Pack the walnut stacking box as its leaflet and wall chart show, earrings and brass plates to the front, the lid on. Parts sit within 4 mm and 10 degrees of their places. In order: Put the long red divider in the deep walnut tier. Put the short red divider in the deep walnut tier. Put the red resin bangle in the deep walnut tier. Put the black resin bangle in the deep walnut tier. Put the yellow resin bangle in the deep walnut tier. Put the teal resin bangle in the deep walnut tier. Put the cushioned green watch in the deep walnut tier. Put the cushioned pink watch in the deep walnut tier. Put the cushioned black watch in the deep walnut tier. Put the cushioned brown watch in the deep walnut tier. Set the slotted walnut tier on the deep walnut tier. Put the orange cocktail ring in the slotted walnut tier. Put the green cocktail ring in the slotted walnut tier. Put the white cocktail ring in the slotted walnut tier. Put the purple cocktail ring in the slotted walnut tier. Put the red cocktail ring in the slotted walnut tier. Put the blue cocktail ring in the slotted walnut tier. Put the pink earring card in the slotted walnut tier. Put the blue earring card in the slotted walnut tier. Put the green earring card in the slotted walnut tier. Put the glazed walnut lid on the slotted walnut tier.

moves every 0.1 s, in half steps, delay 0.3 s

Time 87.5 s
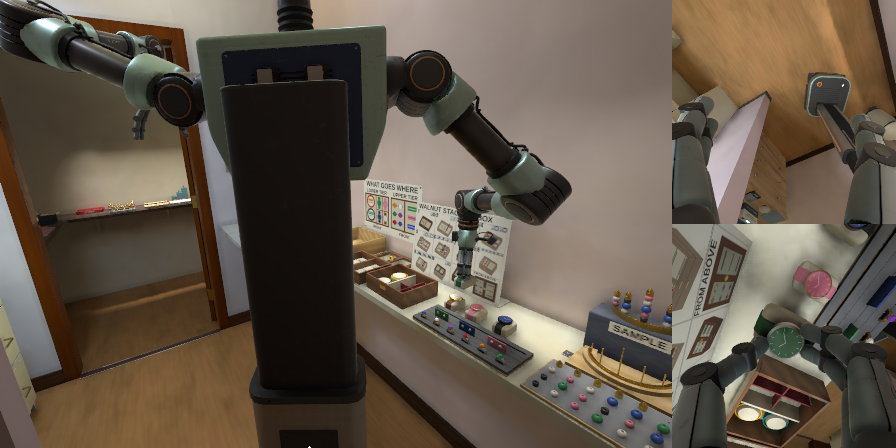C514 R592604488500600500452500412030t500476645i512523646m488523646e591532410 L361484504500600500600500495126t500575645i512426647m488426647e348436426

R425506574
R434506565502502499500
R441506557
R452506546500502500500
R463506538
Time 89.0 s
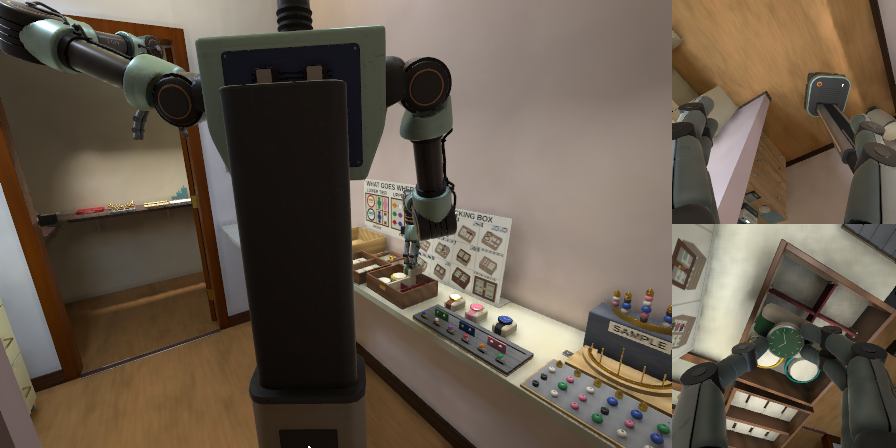C514 R563607519501600500449500414030t500476645i512523646m488523646e555546440 L361484503500600500600500495126t500575645i512426647m488426647e347437426

R502548496
R502546496
R500540497
R500526497
R502516499
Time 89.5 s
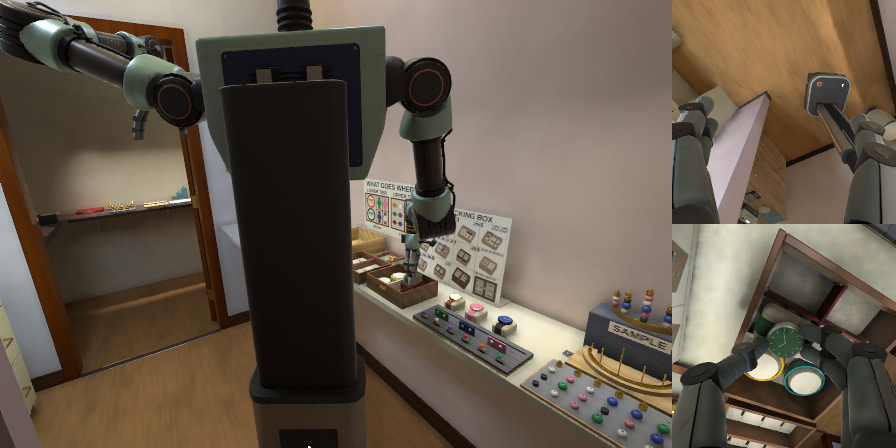C514 R563619519499600500449499414030t500476645i512523646m488523646e555546441 L361484503500600500600500495126t500575645i512426647m488426647e347437426

R502508499
hold
hold
Rt500503499i500497499m500497499
Rt500501500i500500501m500500501
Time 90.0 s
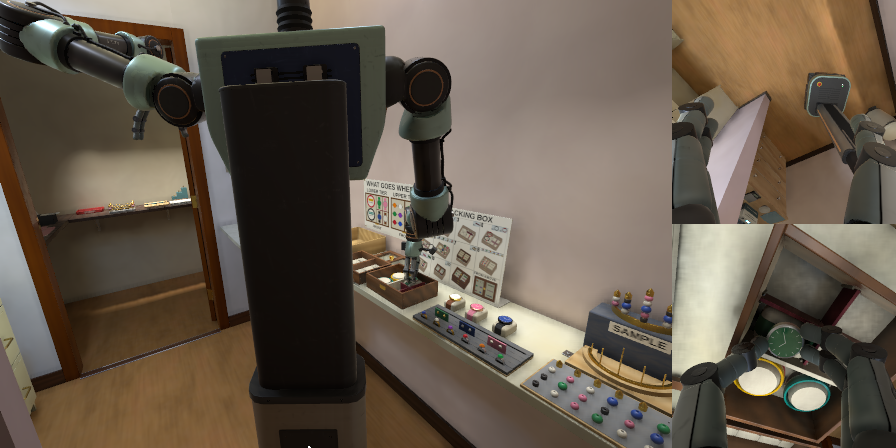C514 R563622519499600500449500414030t500476645i512523646m488523646e554546442 L361484503500600500600500495126t500575645i512426647m488426647e347437426

Rt500498500i500502500m500502500
Rt500498500i500502500m500503500
hold
Rt500499500i500501500
R502492499
R502480499t500499500
R510470487500506500500i500501500
R525468466500516500500t500499500
R539474445500524500500
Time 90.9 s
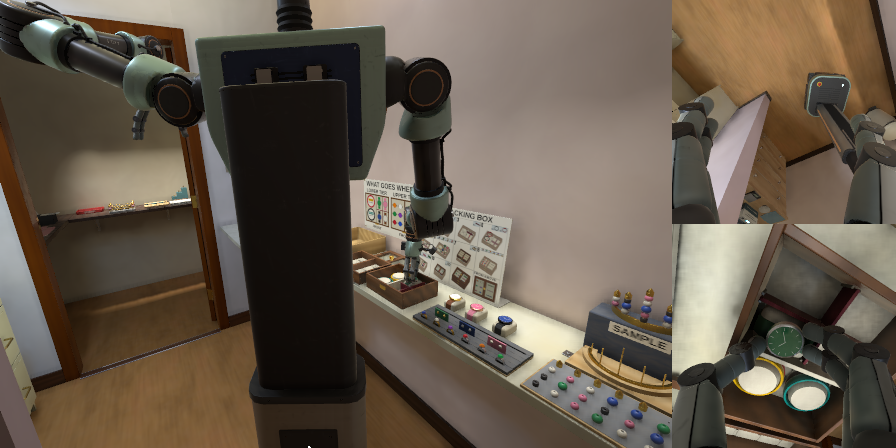C514 R563621519499600500449500414035t500474645i512526647m488526646e554546441 L361484503500600500600500495126t500575645i512426647m488426647e347436426

R551480431500532500500
R556488425500536500500
R556492425498536501500
R556496425498536501500t500499500m500501500
R555498426500536500500
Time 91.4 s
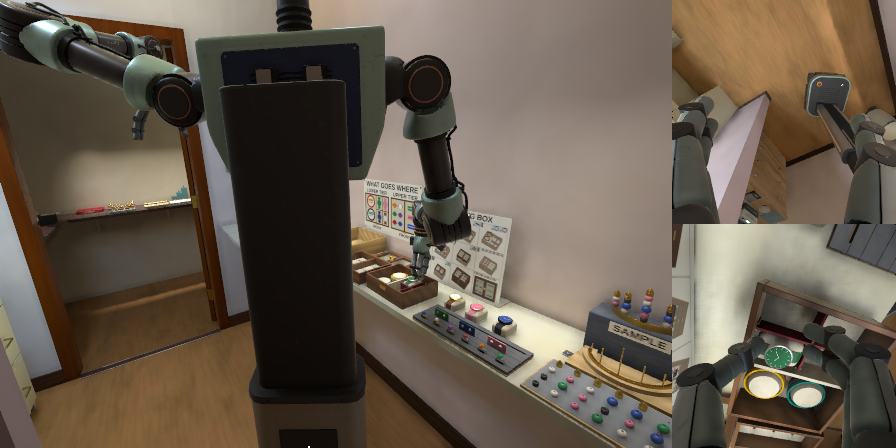C514 R573614505499600501430500429036t500473645i512526647m488526646e565546426 L361484503500600500600500495126t500575645i512426647m488426647e347437426

R555500423500538500500
R553502425500536500500
R553504427498534501500
R551504431498534501500
R546506438500530500500
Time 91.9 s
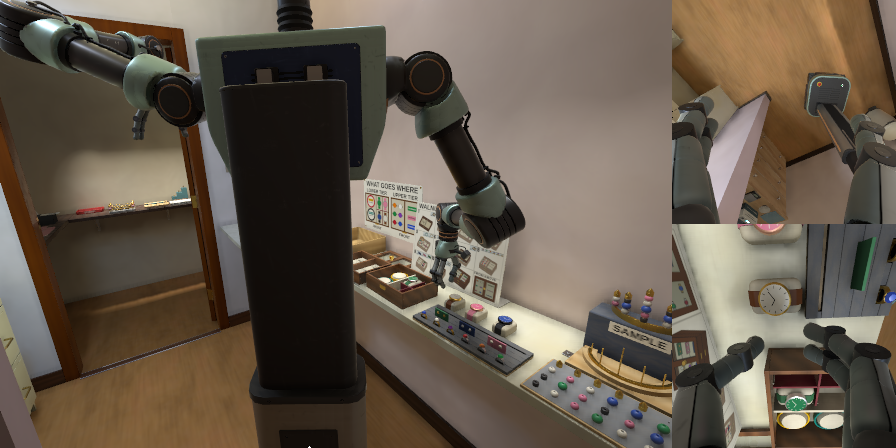C514 R586614487500600500411500454038t500472645i512527647m488527646e584537407 L361484503500600500600500495126t500575645i512426647m488426647e347436426

R539510445500526500500
R529512458500520500500
R519512473500514500500
R512510483500508500500
R506504491
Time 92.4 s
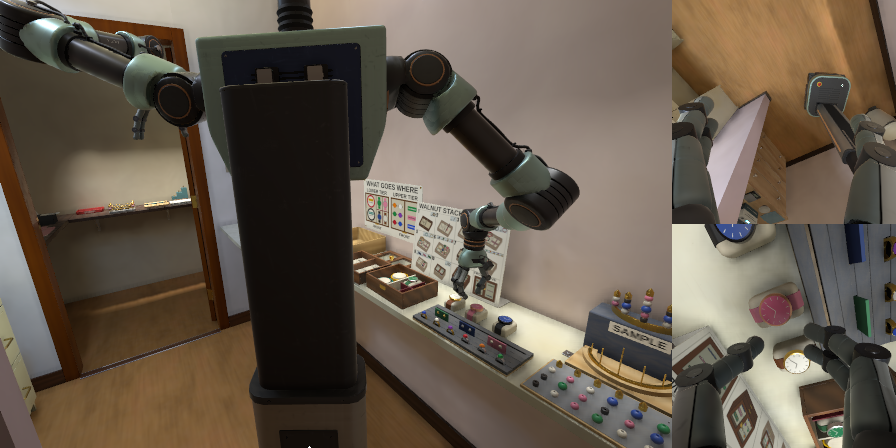C514 R598616470499600500402499480038t500472645i512527647m488527646e595525397 L361484503500600500600500495126t500575645i512426647m488426647e348436426

hold
hold
hold
hold
hold
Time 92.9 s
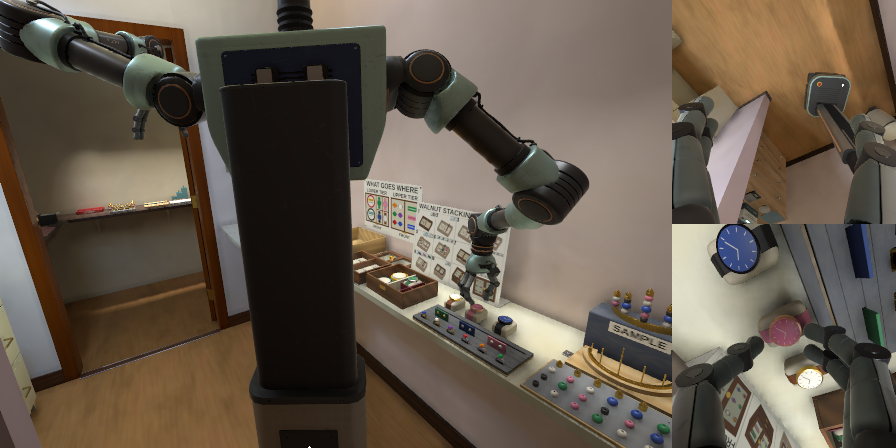C514 R600618468499600500401499485038t500472645i512527647m488527646e596524397 L361484503500600500600500495126t500575645i512426647m488426647e348436426

R499500498
hold
R499498498
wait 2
R500516497
R502532499
R500532500
R500522500
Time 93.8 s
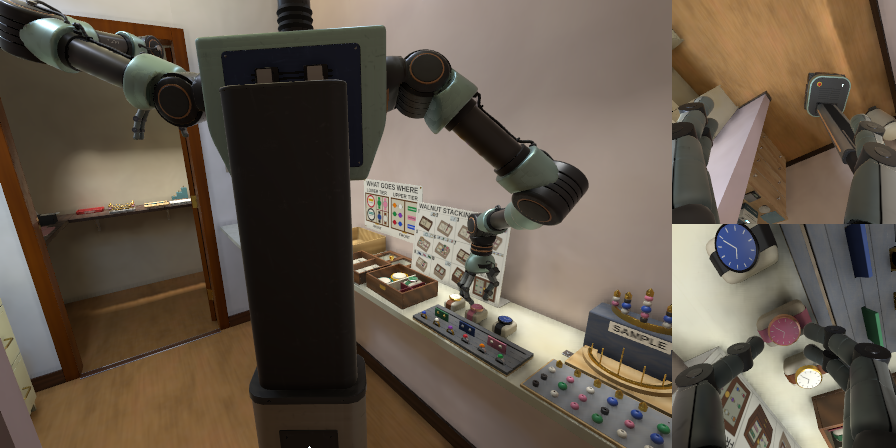C514 R600619468499600500401499485038t500472645i512527647m488527646e595525397 L361484503500600500600500495126t500575645i512426647m488426647e348436426

R500512497
hold
Rt500500501
Ri500501501
Rt500503501i500497501m500497501
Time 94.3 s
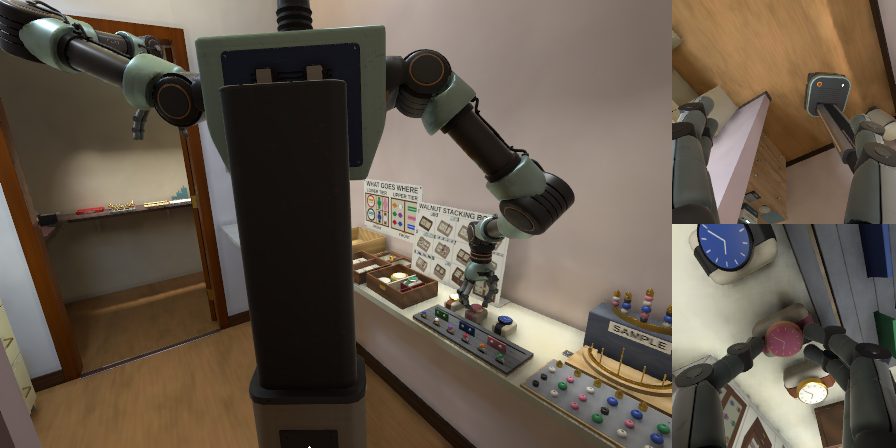C514 R600624468499600500401499485038t500472645i512526646m488527646e591529398 L361484503500600500600500495126t500575645i512426647m488426647e348436426

Rt500504500i500496500m500496500
Rt500505500i500495500m500495500
Rt500506500i500494500m500495500
Rt500501500i500499500m500495500
Rt500502499i500498499m500499499
Rt500506498i500496499m500497499
Rt500510497i500494498m500495498
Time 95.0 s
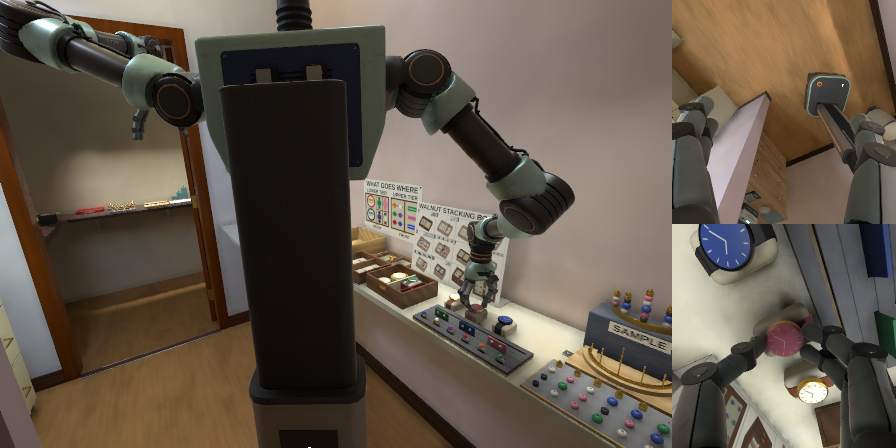C514 R600624468500600500401500485031t500475645i512524646m488522646e591529398 L361484503500600500600500495126t500575645i512426647m488426647e348436426

Ri500493498m500494498
hold
R500500497
R500492497
R500480497
R497458502
R490442510
R474438532500502500500
R457442553
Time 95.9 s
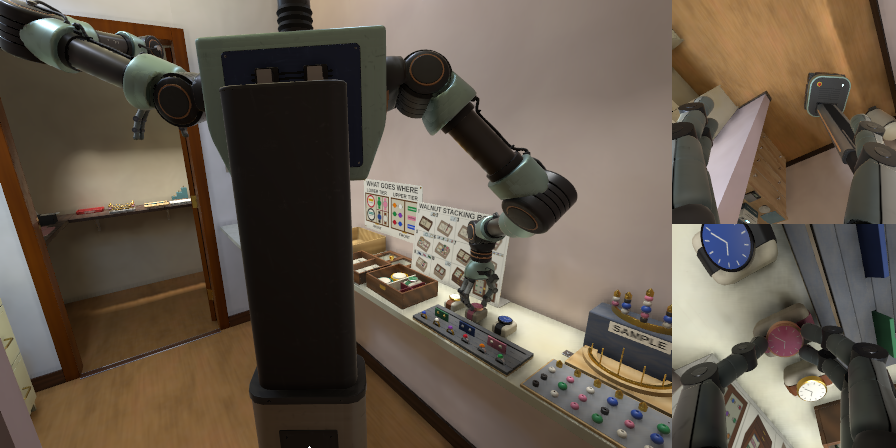C514 R600620468500600500401500485030t500476645i512524646m488522646e594526397 L361484503500600500600500495126t500575645i512426647m488426647e348436426

R443452571502502499500
R436464578
R433474581499502498500
R434482582
R441490572500502497500
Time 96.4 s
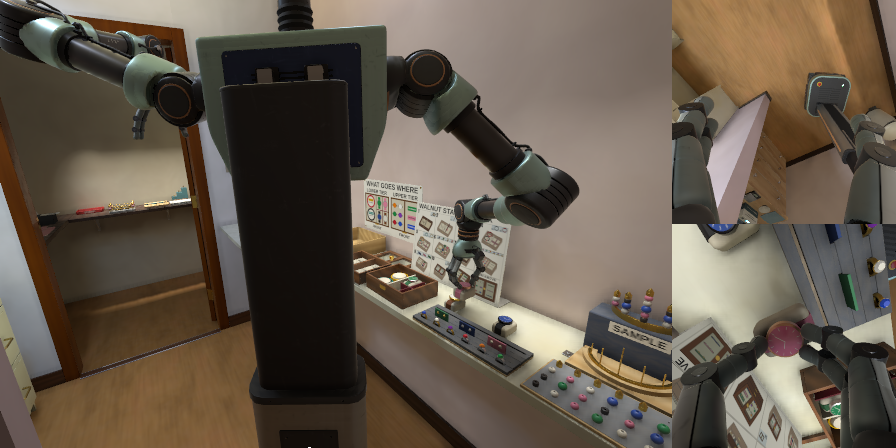C514 R590607481500600501401500486030t500476645i512524646m488522646e589532405 L361484503500600500600500495126t500575645i512426647m488426647e348436426

R445496564
R455502554
R464506545
R476510531
R483510518502500499500
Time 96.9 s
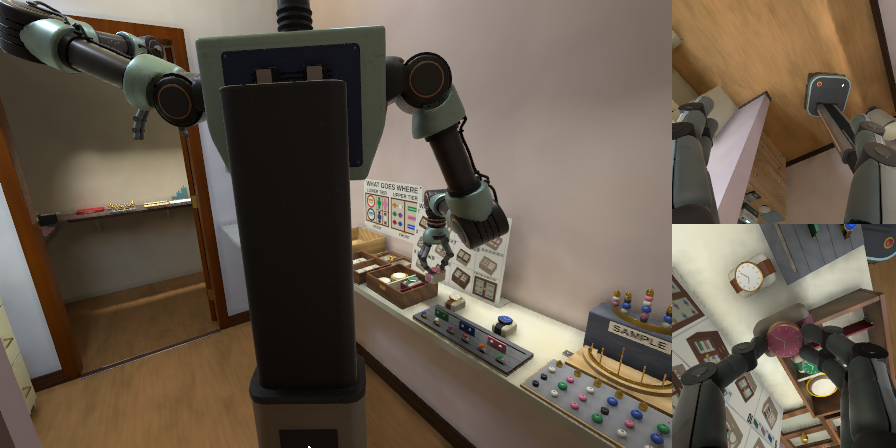C514 R574605501502600500401502488030t500476645i512524646m488522646e568546422 L361484504500600500600500495126t500575645i512426647m488426647e347436426

R492506506
hold
hold
hold
hold
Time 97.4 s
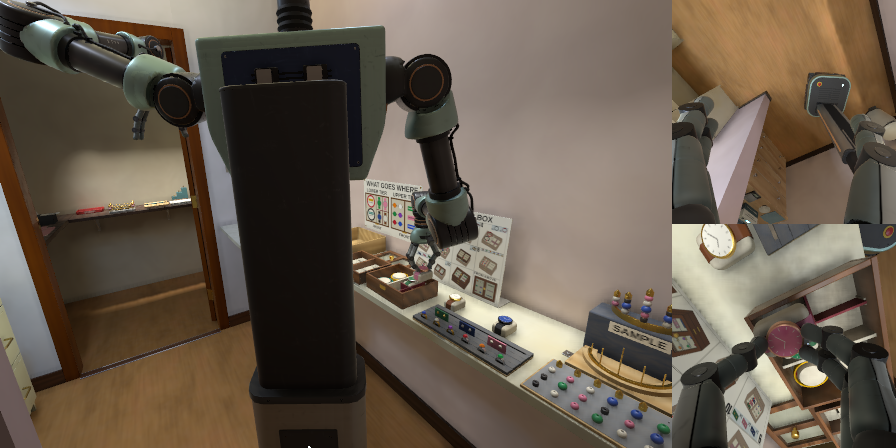C514 R569607507502600500401502488030t500476645i512524646m488522646e562547427 L361484503500600500600500495126t500575645i512426647m488426647e347437426

R504500499
R506500498
hold
hold
hold
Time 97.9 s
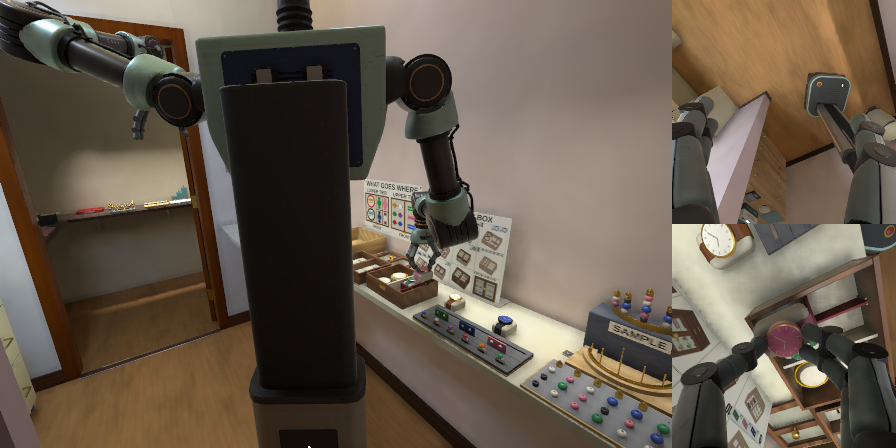C514 R569607507502600501401502488030t500476645i512524646m488522646e562547427 L361484503500600500600500495126t500575645i512426647m488426647e347436426

R499510498499502498500
R500526500
R498540501499500498500
R498546501
R499544498
R500538497500500500500
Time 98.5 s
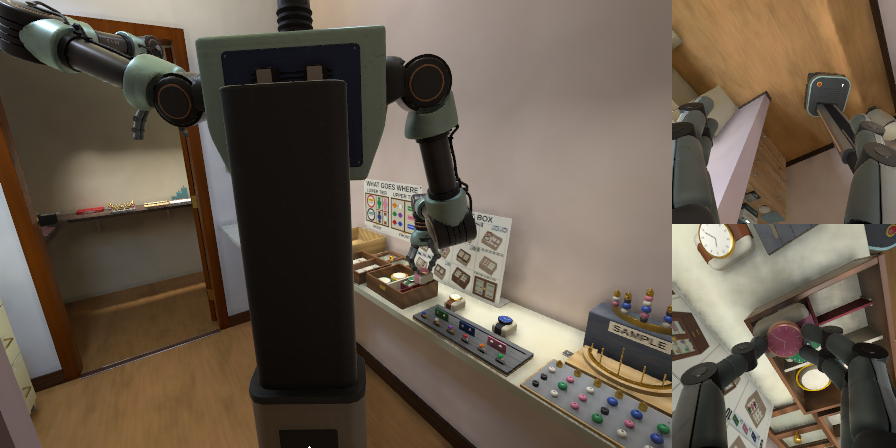C514 R569611507503600500401503489030t500476645i512524646m488522646e560547429 L361484503500600500600500495126t500575645i512426647m488426647e347436426

R502526496
R500518497
R500508497
hold
hold
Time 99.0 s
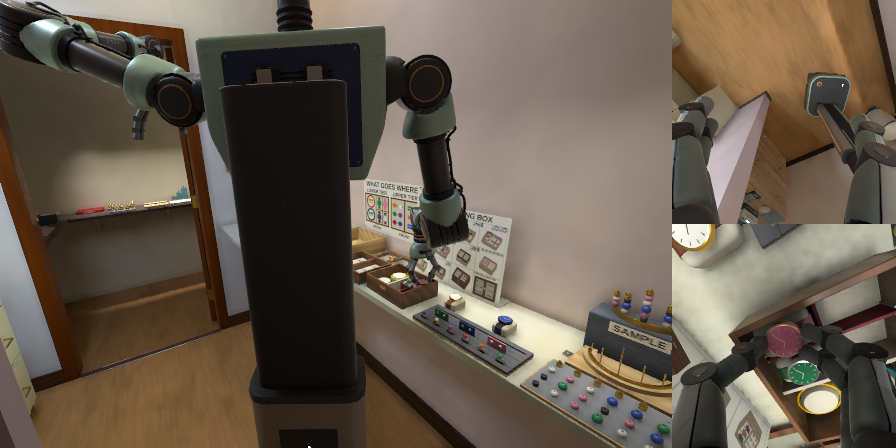C514 R569621508504600499401504488030t500476645i512524646m488522646e558548430 L361484503500600500600500495126t500575645i512426647m488426647e347437426

Rt500506498i500495499m500496499
Rt500502500i500498500m500499500
Rt500499500i500501500m500501500
Rt500498500i500502500m500502500
Ri500503500m500503500
Rm500502500
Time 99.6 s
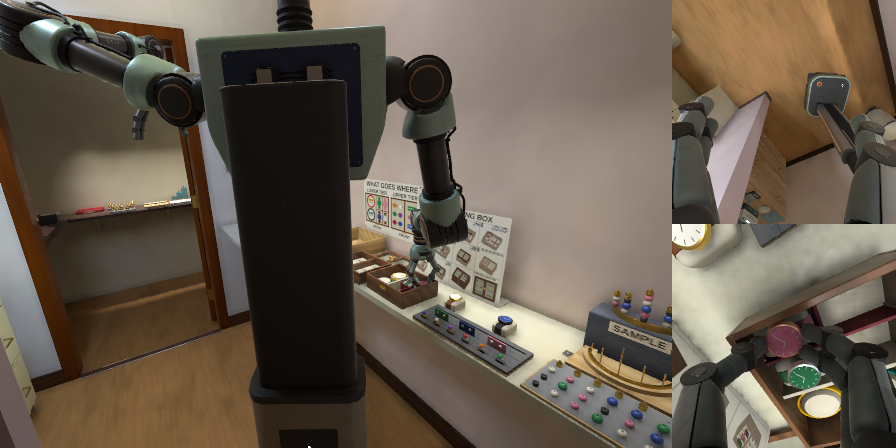C514 R569622508504600499401504488032t500474646i512524646m488522646e558548430 L361484503500600500600500495126t500575645i512426647m488426647e347437426

R502496499i500501500
R502486499
R502472496500504500500i500499500
R509464486500518500500t500499500i500499500m500501500
R519462476500536500500i500501500m500502500
R528470464501554502500i500501500
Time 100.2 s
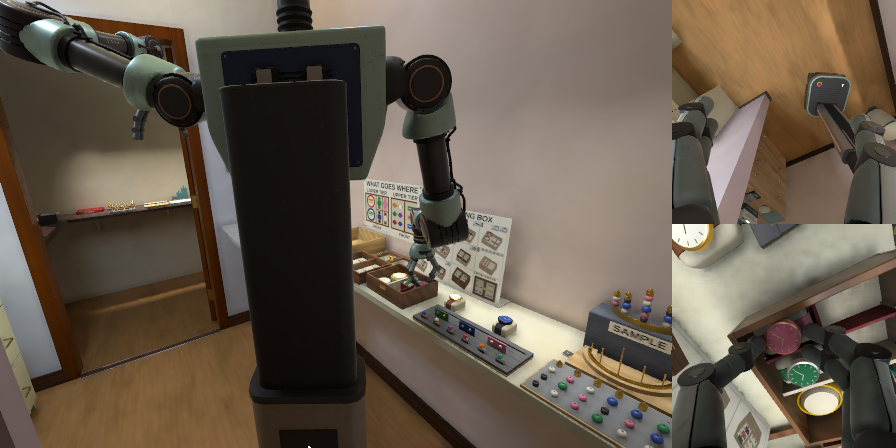C514 R569619507504600499401504490036t500473645i512526646m488525646e559548430 L361484503500600500600500495126t500575645i512426647m488426647e347436426

R533482455501566502500
R535492453500572503500
R535496453500572503500
R535496453500574500500
R534496452500572500500
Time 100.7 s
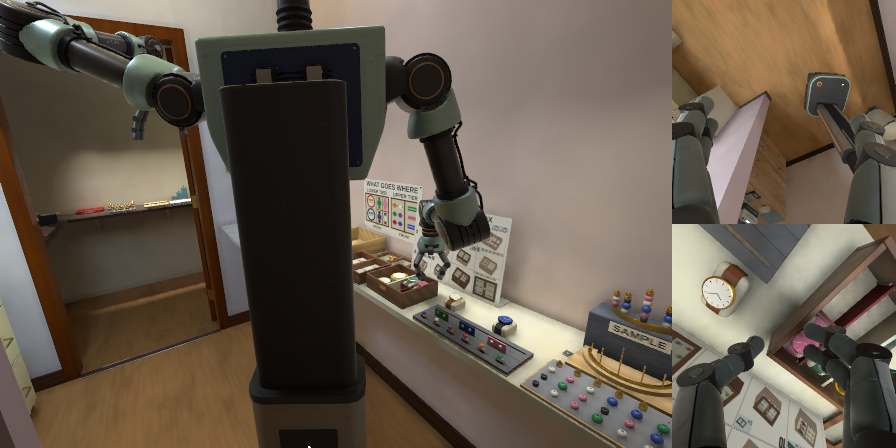C514 R576613498502600498408503539038t500472645i512527646m488527646e568546420 L361484503500600500600500495126t500575645i512426647m488426647e347436426

R534496452501574502500
R534498452501574502500
R535500453500572500500
R535500453500572500500
R534502452503572500500
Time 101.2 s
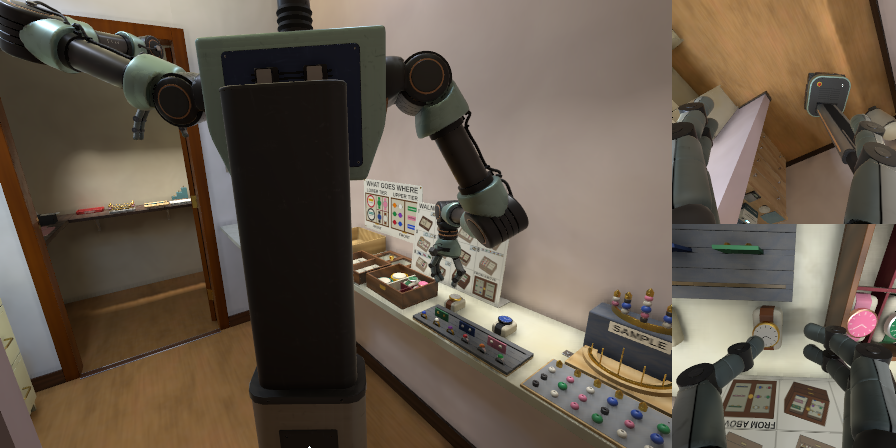C514 R586612484500600498460502591038t500472645i512527646m488527646e581539409 L361484503500600500600500495126t500575645i512426647m488426647e347436426

R534502452503574500500
R534502452500574500500
R532502453500572500500
R534502452500572500500
R534502452502574499500
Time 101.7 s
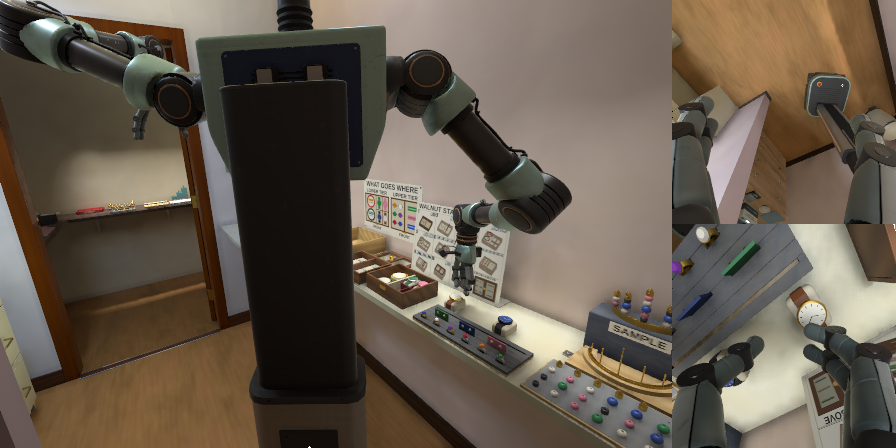C514 R595613472499600499526501597038t500472645i512527646m488527646e594527399 L361484503500600500600500495126t500575645i512426647m488426647e348436426

R535504451502574499500
R533504450500574500500
R532506453500572500500
R534508452502572499500
R534508452502572499500
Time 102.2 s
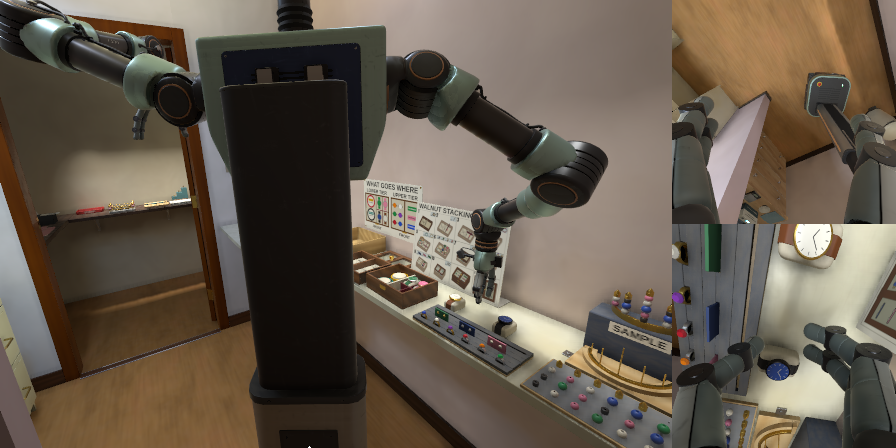C514 R603614461499600500577501564038t500472645i512527646m488527646e604513394 L361484503500600500600500495126t500575645i512426647m488426647e348436426

R530510457500566500500
R523512468500550500500
R515512476500536500500
R506506488500518500500
hold
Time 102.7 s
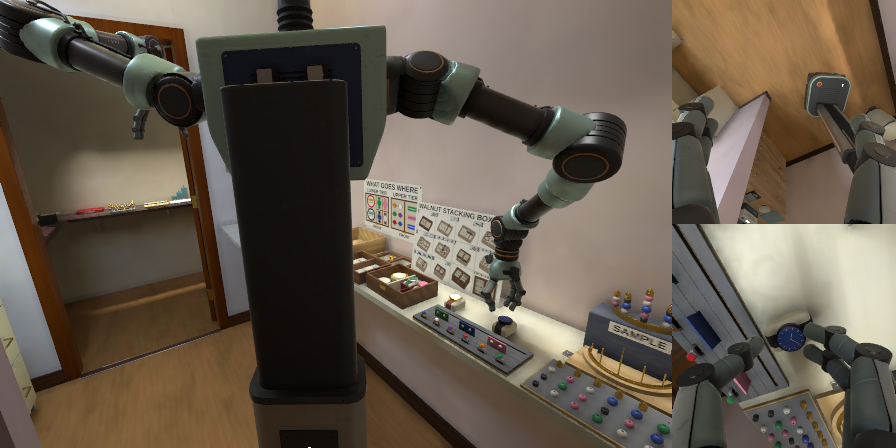C514 R611617450500600500600500509038t500472645i512527646m488527646e608504392 L361484503500600500600500495126t500575645i512426647m488426647e348436426

hold
hold
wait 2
R499500498
hold
R499498498
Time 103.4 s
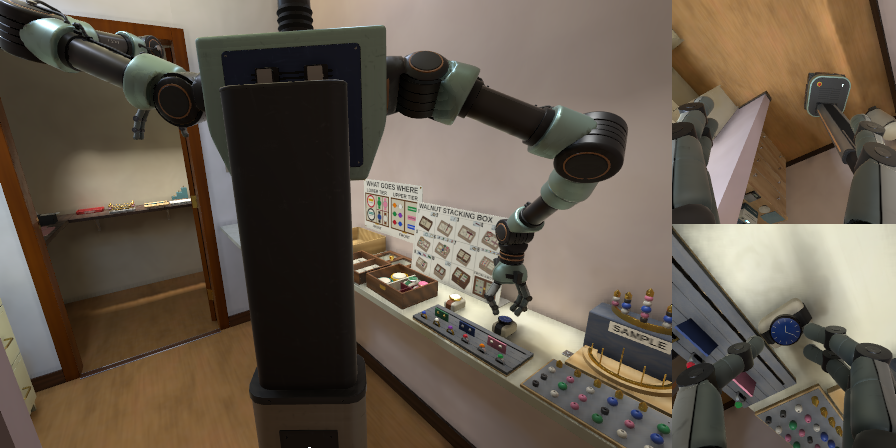C514 R612618448500600500600500501038t500472645i512527646m488527646e608504392 L361484503500600500600500495126t500575645i512426647m488426647e348436426

hold
hold
R502516499
R502532499
R500532500
